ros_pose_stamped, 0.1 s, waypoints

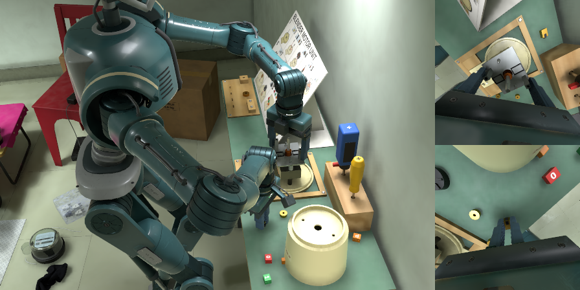R 334 -241 818, 0 0 -100, -62 -78 0, 13. L 433 -72 909, 0 1 -100, 72 -69 0, 90. Base. Camera 217 -1039 1734, 2 78 -63, 99 -8 -7
right_pose: {position: {x: 0.3344, y: -0.2409, z: 0.8184}, orientation: {x: 0.945, y: -0.328, z: 0.002, w: 0.002}}
right_gripper: {position: 0.0129}
left_pose: {position: {x: 0.4332, y: -0.0719, z: 0.9093}, orientation: {x: -0.921, y: -0.391, z: -0.002, w: 0.002}}
left_gripper: {position: 0.0896}
base: {forward: 0.0000, left: 0.0000, turn_left: 0.000}

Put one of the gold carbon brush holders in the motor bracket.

right_pose: {position: {x: 0.3341, y: -0.2410, z: 0.8185}, orientation: {x: 0.944, y: -0.329, z: 0.002, w: 0.002}}
right_gripper: {position: 0.0000}
left_pose: {position: {x: 0.4331, y: -0.0741, z: 0.9103}, orientation: {x: -0.921, y: -0.390, z: 0.001, w: 0.005}}
left_gripper: {position: 0.0798}
base: {forward: 0.0001, left: 0.0004, turn_left: 0.000}
